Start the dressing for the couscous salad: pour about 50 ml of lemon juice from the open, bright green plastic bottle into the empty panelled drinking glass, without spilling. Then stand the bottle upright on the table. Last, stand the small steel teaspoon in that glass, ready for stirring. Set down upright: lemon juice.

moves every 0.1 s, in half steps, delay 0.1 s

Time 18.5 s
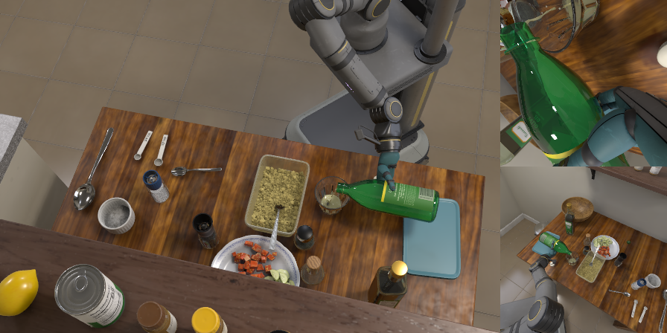C564 R559821379505475403497597474070t513497605i518578605m503579605e516760475

hold
hold
hold
hold
hold
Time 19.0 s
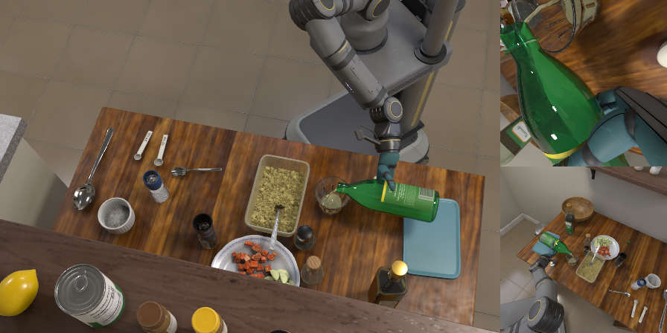C564 R559821379506475403497597474070t513497605i518578605m503579605e516760475

hold
hold
hold
hold
hold
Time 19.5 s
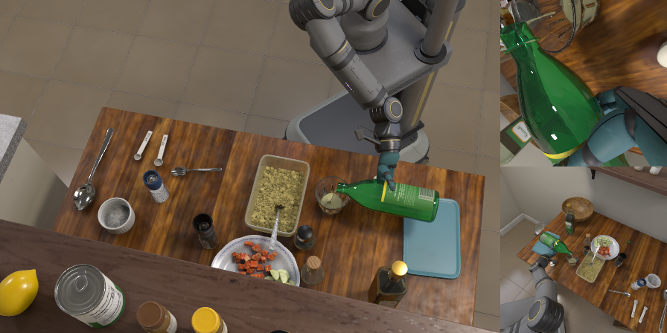C564 R559821379506475403497597474070t513497605i518578605m503579605e516760475

hold
hold
hold
hold
hold
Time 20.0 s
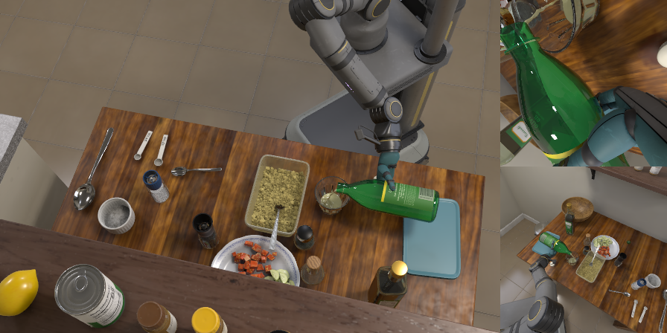C564 R559821379506475403497597474070t513497605i518578605m503579605e516760475

hold
hold
hold
hold
hold
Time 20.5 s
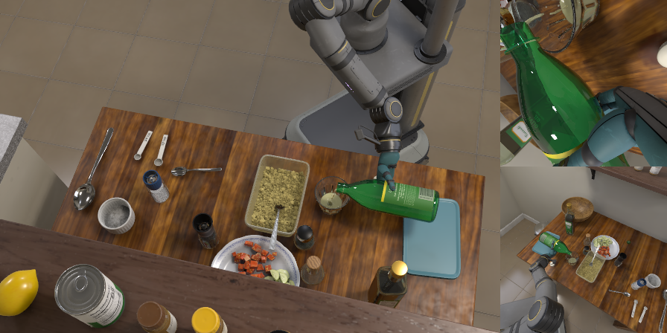C564 R559821379505475403497597474070t513497605i518578605m503579605e516760475

hold
R499494502499500497500
R499492502
hold
R497494501499500497500
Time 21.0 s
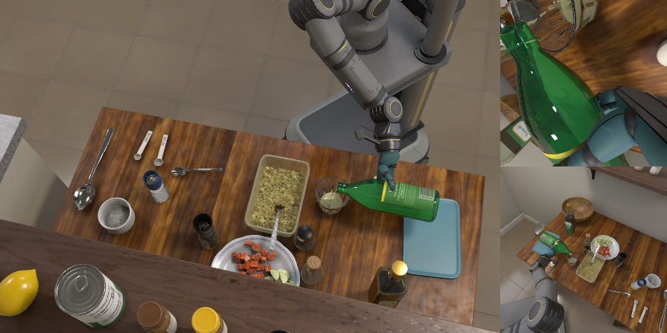C564 R559820379505474403498597474070t513497605i518578605m503579605e515760475

hold
hold
R499498502
hold
hold
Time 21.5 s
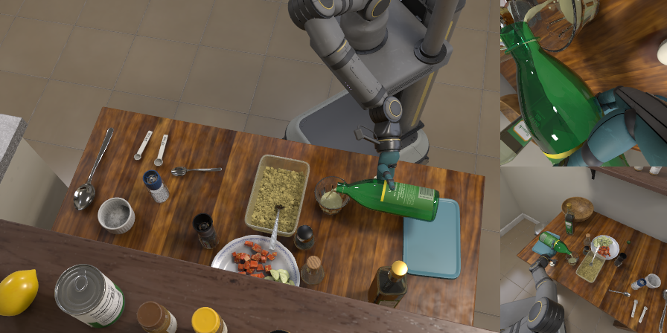C564 R559820379505474404499597474070t513497605i518578605m503579605e515760475

hold
R499498502
hold
hold
hold
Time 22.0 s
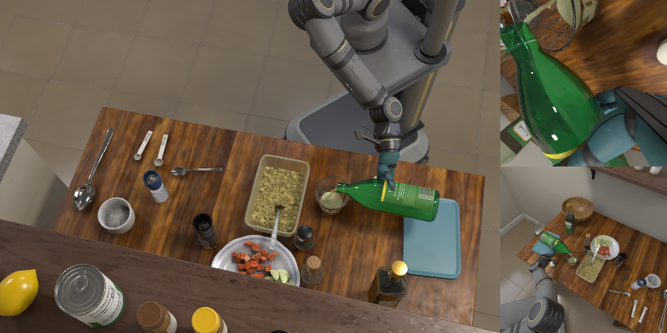C564 R559820379505474404499597474070t513497605i518578605m503579605e515760475

hold
hold
hold
hold
hold
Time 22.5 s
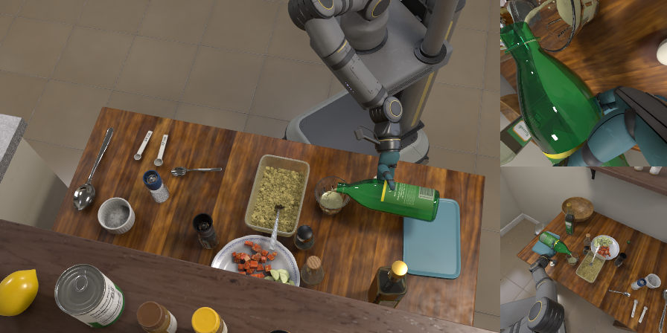C564 R559820379505474404499597474070t513497605i518578605m503579605e515760475

hold
hold
R499498502499500502500
R499502502501500510500
R499506502505500519500
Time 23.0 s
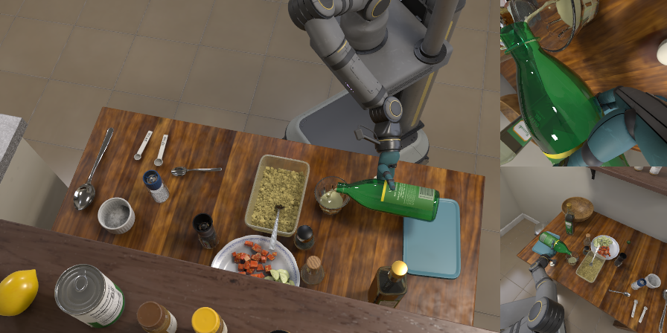C564 R559820379505474404497597474070t513497605i518578605m503579605e515760475

R499510502508500530500
R502508501509500537500
R502496501510500543500
R504482500512500544500
R505472499511500545500
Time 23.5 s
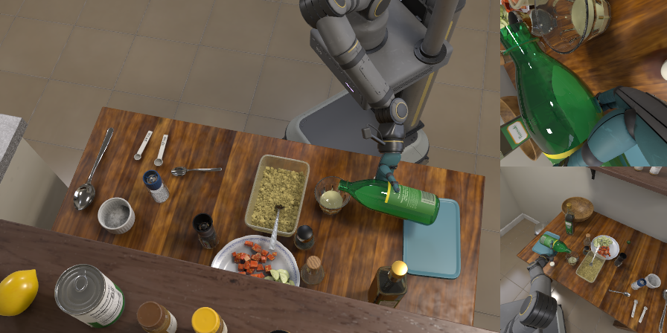C564 R559822379511483402472594480070t512497605i518578605m503579605e524754473

R504472498509498544500
R500474493509496544500
R496478491509494544500
R493482489507494543500
R492484486507492543500
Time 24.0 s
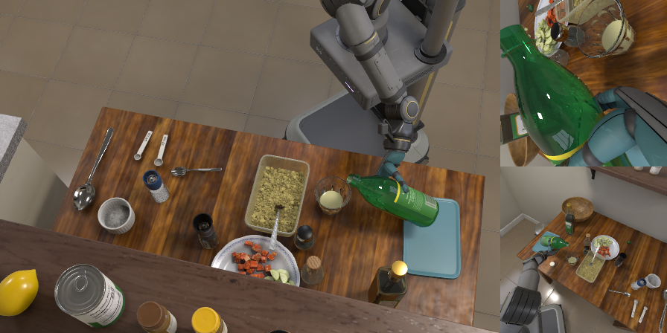C564 R560817377518494402444581485070t511497605i518578605m503579605e533748474

R488486484507492543500
R488488484507490543500
R486488485506490542500
R486488485505488544500
R487488483505488544500
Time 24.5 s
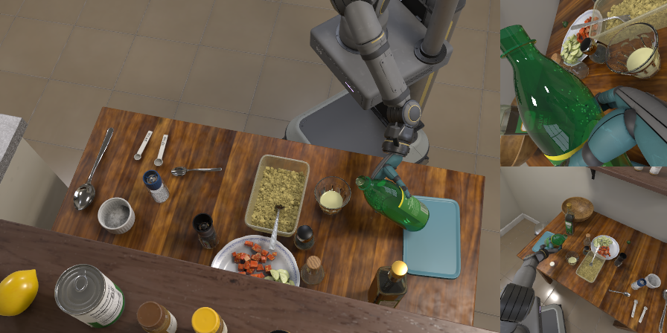C564 R558816374525506403422560484070t511497605i518578605m503579605e537747473

R487490483505490544500
R488490484506490542500
R487490483507490543500
R488488484507488543500
R487490483506488545500
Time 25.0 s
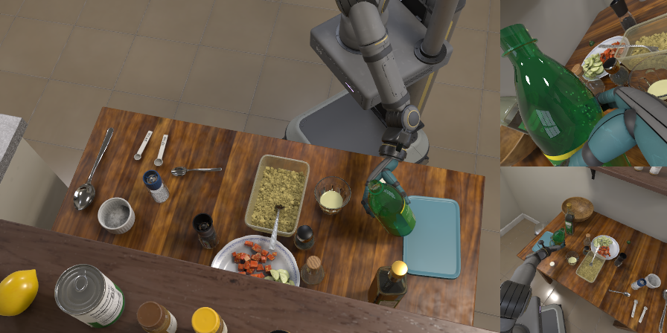C564 R556814370529519406408534479070t511497605i518578605m503579605e540747472

R487490483505488544500
R488496481506490542500
R483510477507490541500
R479528472504492537500
R480544470504494525500
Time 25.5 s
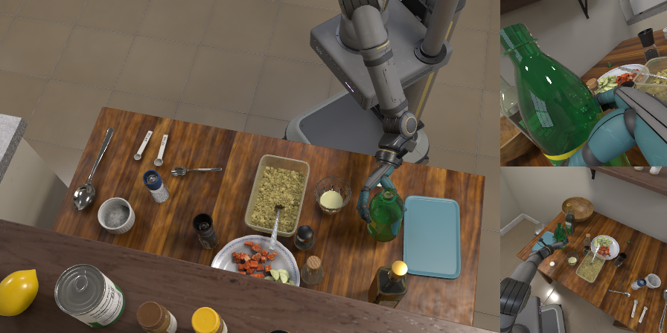C564 R553816366528532410404506472070t511496605i518578605m503579605e541749469

R481554473
R487548483
R492538493
Rt502538499m500484498
hold
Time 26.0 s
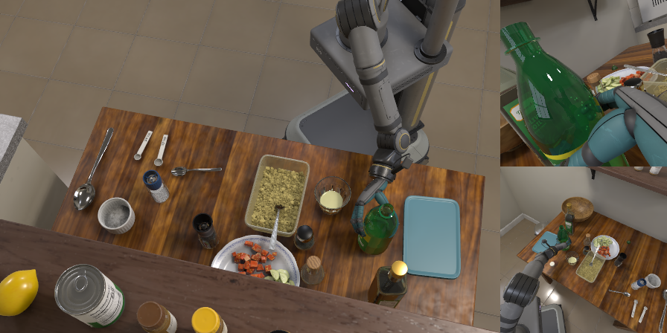C564 R551825362527534410404501471070t512496605i518578605m503579605e540756463

R499502502
hold
hold
hold
Rt500538499
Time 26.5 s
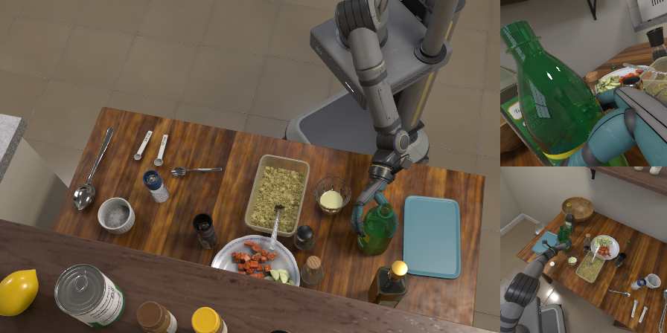C564 R551825362527534410404501471070t512496605i518578605m503579605e540756463

hold
hold
hold
R499500502499498502500t499519502i500485500m500492500
Rt501500500i500499500m500499500
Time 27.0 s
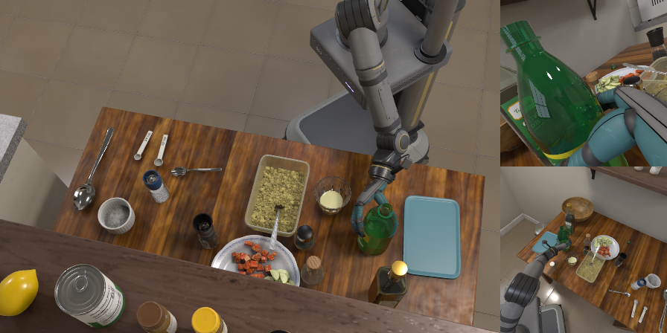C564 R551825362527534410404500471070t512496605i518579605m503579605e540756463

Rt500499500i500501500m500501500
R500500500500500500500t500499500i500501500m500502500
Rt499499500i500502500m500502500
Rt499499500i500502500m500502500
R497500501t500498499i500508499m500509500
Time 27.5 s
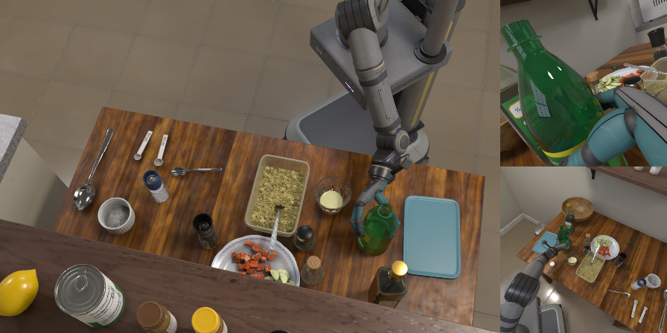C564 R551825362528534410404500471078t512492604i518583605m503582605e540756463

Rt500498499i500508498m500508500
Rt500497499i499506499m500506500
Rt500498500i499501500
hold
hold
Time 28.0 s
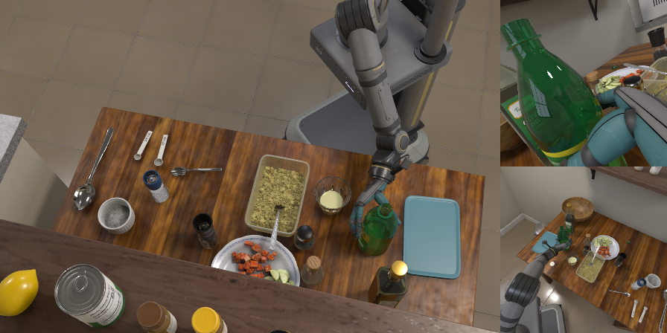C564 R551826362528534410404500471081t512489603i517590604m503590605e540756463

Ri500499500
hold
hold
hold
hold
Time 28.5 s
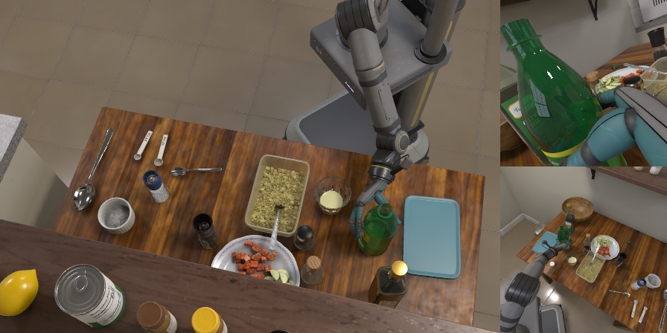C564 R551826362528534410404500471081t512489603i517589604m503590605e540756463

R493488521
R486476545
R475460576
R466452596502498501500
R447452601505494507500
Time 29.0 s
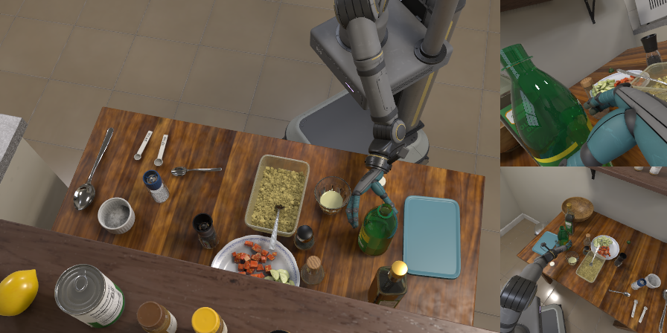C564 R548822370528534410404500471081t512489603i517589604m503590605e539752467

R429456591512486516500
R415468569517480523500
R407478550521474528500
R405484538523472532500
R402486534522470534500
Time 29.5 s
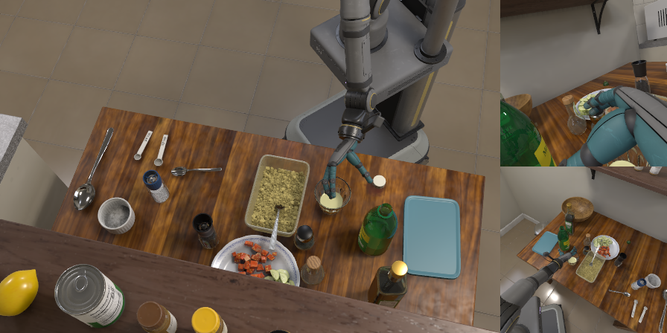C564 R534815385533546418409491459081t512489603i517589604m503590605e538738484

R403486532524470535500
R403488532522472534500
R406488531525472533500
R406492531523472532500
R406494531524470535500
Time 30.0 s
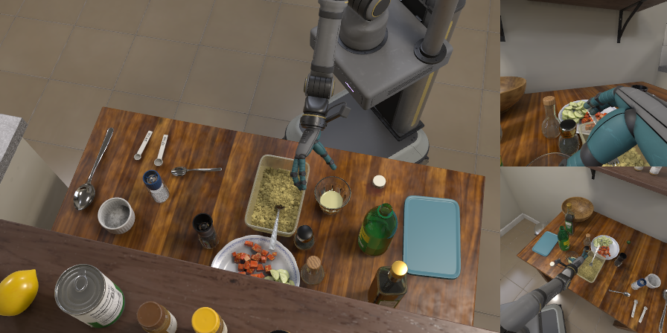C564 R513813393535569436425479437081t512489603i517589604m503590605e533736495

R406498531522470534500
R406500531522470534500
R404504530522472534500e453518517
R404508530524472535500
R407512530524470535500
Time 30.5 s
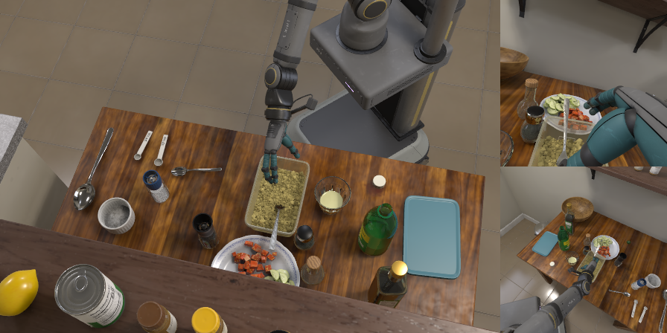C564 R493814399527585455446474420081t512489603i517589604m503590605e524739500

R409520531524470535500
R410524532524470535500
R409530533524470535500
R410534532525470533500
R410540532525472533500
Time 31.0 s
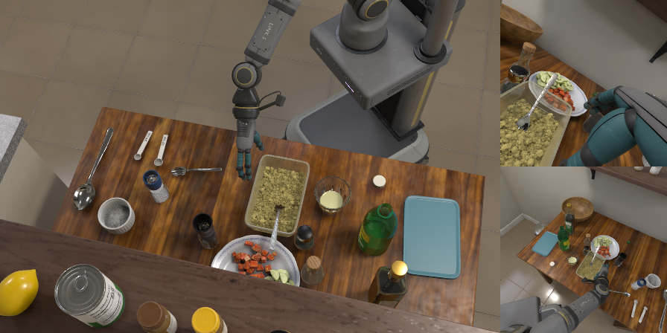C564 R476818405515595472468478408081t512489603i517589604m503590605e520742496

R410542532524472535500
R410544532522472534500
R411544530522472534500
R414544529522472531500
R420542528522474531500e474548469
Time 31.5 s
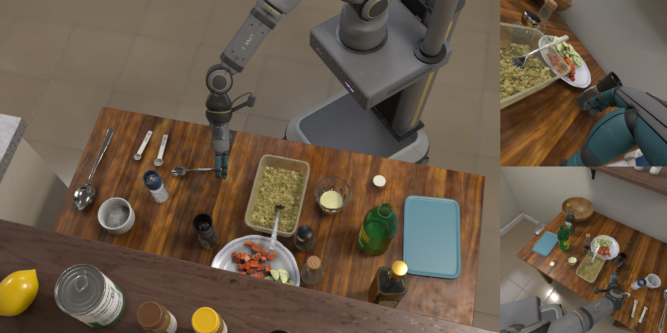C564 R455828413494599491494491401081t512489603i517589604m503590605e511752489

R433536524517478526500e483540469
R449526517513484521500
R471514511
R485506505503496506500
hold
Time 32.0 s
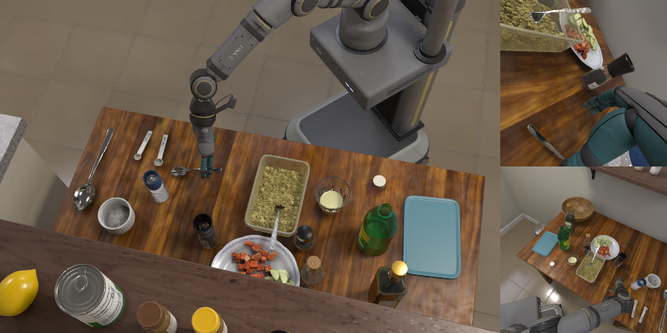C564 R445833416481598499506500400081t512489603i517589604m503590605e508758485

hold
R500500500
hold
hold
hold
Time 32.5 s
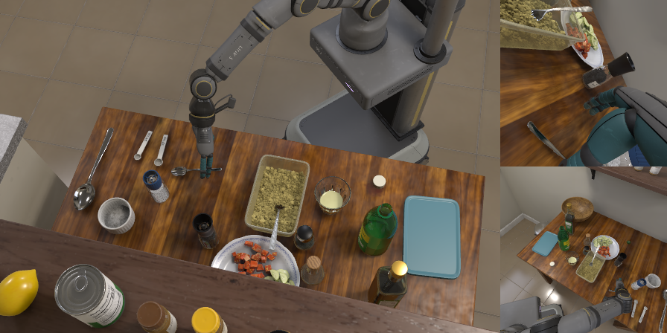C564 R444834416481598499506500400081t512489603i517589604m503590605e508759485

R500500500
hold
hold
R500498500
Rm500494500
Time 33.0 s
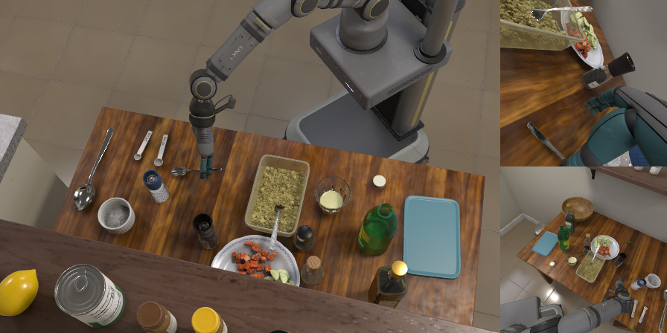C564 R445834416481598499506500400081t512489603i517589604m503590605e508759485

Ri498500500m500472495
Ri496500500m501452477
Ri496500500m502455463
Rm503474466
Rm502492479
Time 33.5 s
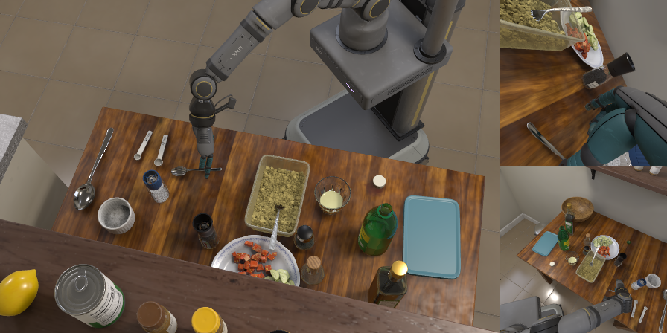C564 R445834416481598499506500400062t512489603i513589604m505538573e508759485

Rm500498492
Rm500499495
R499502502t500507502i499497501
R497512501t500511498i499492501
R497524501t500514493i499489496
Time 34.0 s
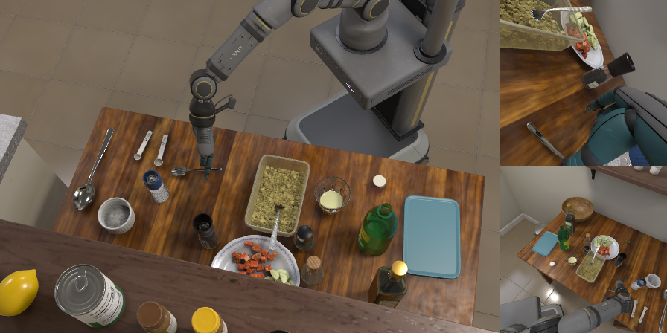C564 R444834416481598499506500400054t512494604i513586605m505536563e508759485

R497534498t500512488i500489492
R497538498t500510488i500488486
R495540497t501511492i501490490
R496540500500498500500t501512496i501490494
R496536500t501510498i501490498
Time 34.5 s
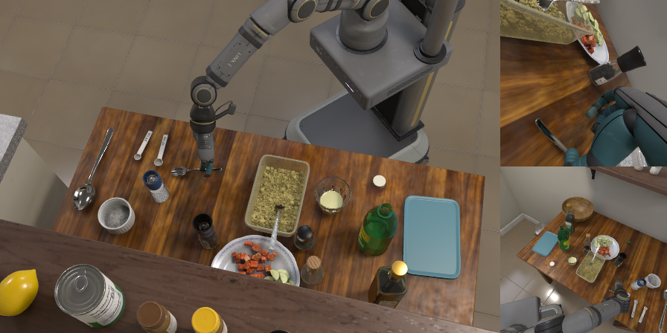C564 R444842415481598499506500400026t513513591i513567592m505536563e506763484

R496534500t501504500i501495500
R497530501t500501500i500495500
R498528499i500497500
R498524499
R498522499t500503500i500498500
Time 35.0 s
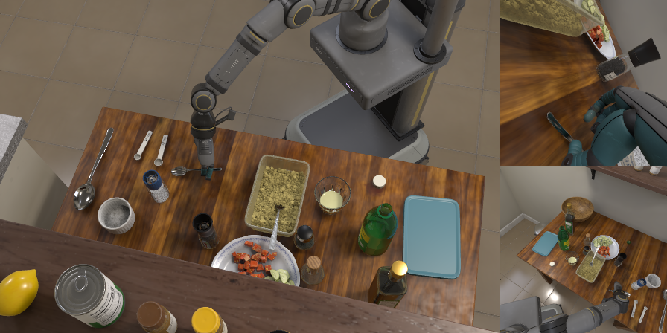C564 R443848415481598499507500400017t514518591i514559591m505536563e504767483

R499520502t500501499i500498499m500500499
R499520502t501505498i501494498m500500498
R499520502t501500500i500499500m499500500
R499518502t500503499i500497499m500500499
Rt500500501i499503501m500500501
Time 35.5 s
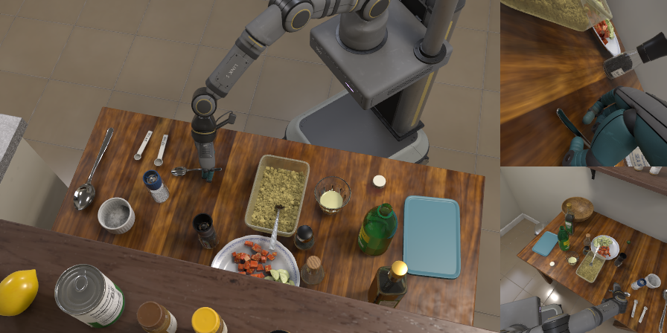C564 R443853415481598499507500400012t514521590i515555591m505536562e503769483

hold
hold
R500502500i499503501
hold
Rt500499501i499503502
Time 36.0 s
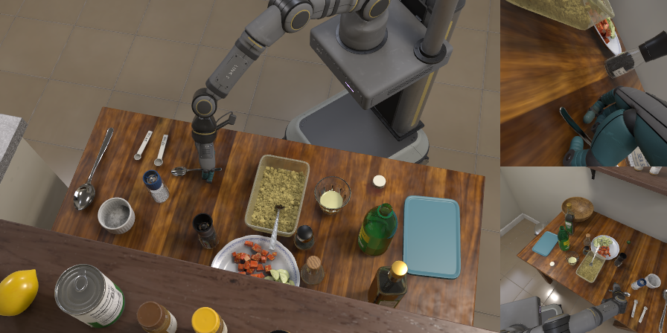C564 R443853415481598499507500400012t514522590i514557591m505536562e503770483

Rt500504500i500497501
Ri500496501
Rt501505500
Ri501495500
hold
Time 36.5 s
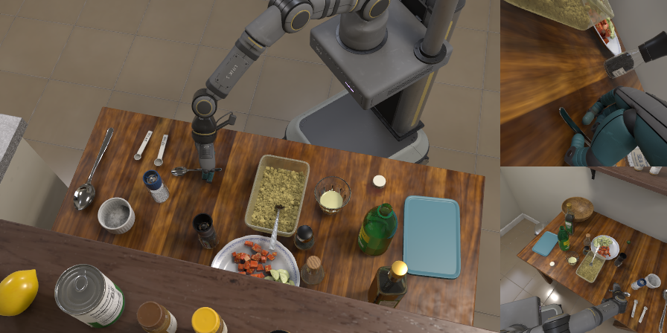C564 R443853415481598499507500400006t515526590i515554591m505536562e503770482

Ri500496501
Rt500502500i500496501
Ri500496501
Rt500502500i501496501
Rt500503500i501496501
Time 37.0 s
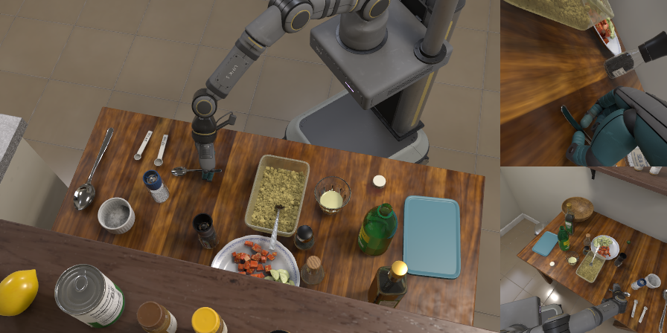C564 R443853415481598499507500400002t515528590i515548591m505536562e503770482

Rt500504500i501496500
Rt500500499i499500500
Rt500502498i500498498m500500499
Rt500503498i500497498m500500498
Rm500500497
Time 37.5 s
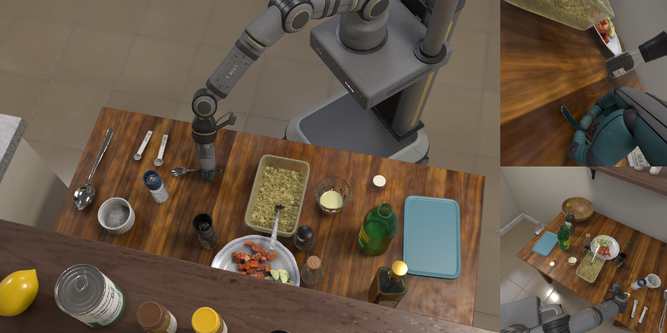C564 R443853415481598499507500400000t515529590i516546590m505536562e503770482

hold
Rm500500497
hold
hold
R499490502
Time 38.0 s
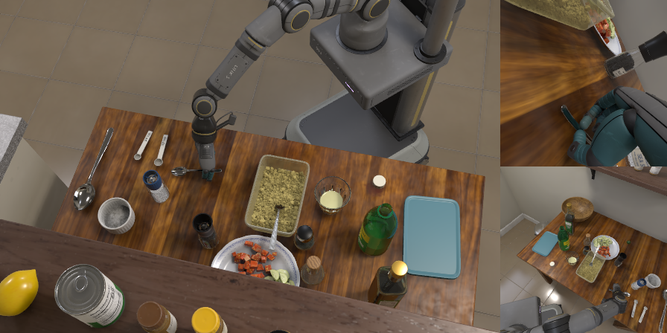C564 R443853415481598499507500400000t515530590i516546591m505536558e503770482

R499478502
R499458502498502496500
R499440502496506491500m500500499
R502416501493510484500m500501498
R508398498490514478500e513462517
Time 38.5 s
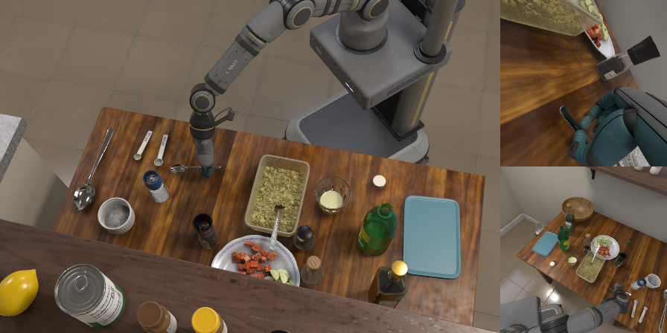C564 R443845415485599497504498400000t515530590i516545591m505537557e505766483

R529392489486518471500e521452519
R554400482487522467500m500500499e529444519
R581418471484524463500
R601434465484522463500t501503499m500500499
R610448461483522465500
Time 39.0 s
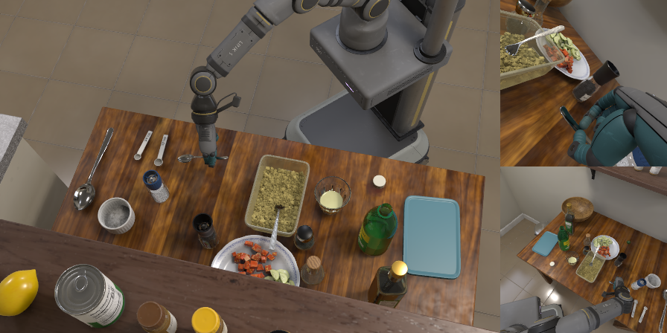C564 R455826411506599488488489401000t515530590i516545591m505537555e511754487

R615456460485522466500
R618462459485522466500t500504498i500497499m500500501
R620464460485522466500i501496499
R620464460485522466500t501505498
R618464459485520466500t501504499
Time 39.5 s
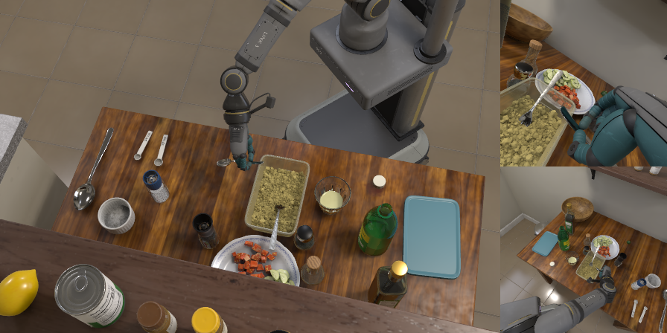C564 R478818402524594476470483406000t515530590i516545591m505537556e519745489

R619464457485520466500
R619466457485522466500
R620466460485522466500
R620466460485522466500e534478517
R620466460485520466500
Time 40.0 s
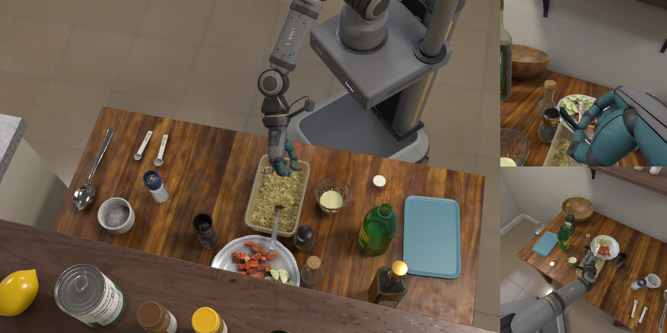C564 R506810392542581459450483415000t515530591i516545591m505537556e530738493

R618466459485520466500
R614468462485520466500
R605470466486520469500
R585476473489516475500
R565480479492512482500
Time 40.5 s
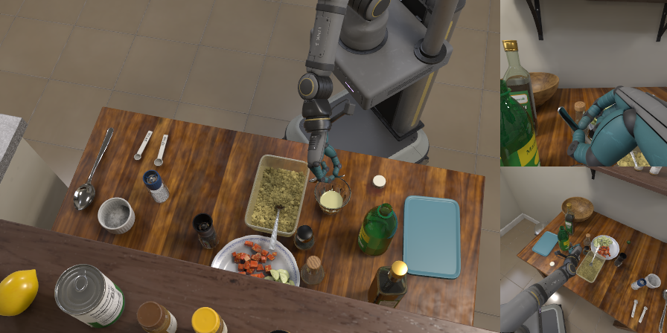C564 R529803384552566445436488424000t515530591i516545591m505537556e537735494

R537488487495508488500t500504498m500500501
R517494494497504494500
Ri500497499m500500499
hold
R499498502
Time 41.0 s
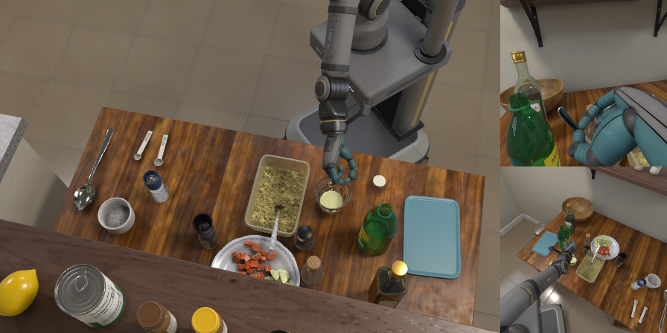C564 R534801382553562442433489427000t515530591i516545592m505537556e539734493

hold
R498504503497498498500
R498512503493498496500
R494530506488496493500
R496548507486494492500
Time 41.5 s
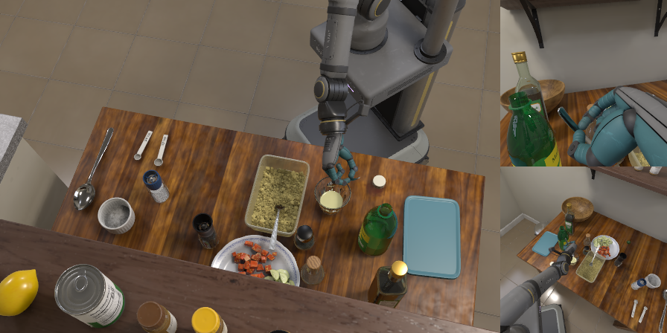C564 R534803382555559441433488426000t515530591i516545592m506537555e538735492

R494562506486496492500
R497570505
R496572502
R499572502
R497568501
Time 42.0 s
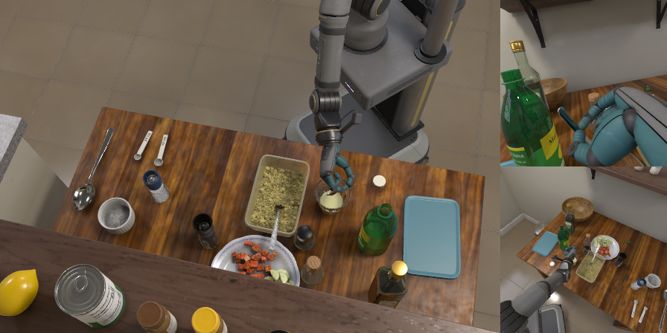C564 R534817383558553438434486426000t515530591i516545592m506537555e532741485

R499558502
R499546502
R499534502
R499522502
hold
